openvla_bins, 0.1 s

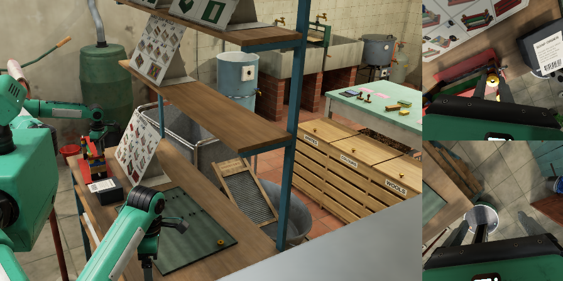R -159 337 1067, 0 90 44, 5 44 -90, 110. L -553 53 2008, 0 90 44, -17 43 -89, 26. Base. Camera 1957, 0 -90 -44

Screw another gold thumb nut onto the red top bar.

128 128 128 128 128 128 255 128 128 128 130 164 147 2 128 128 128
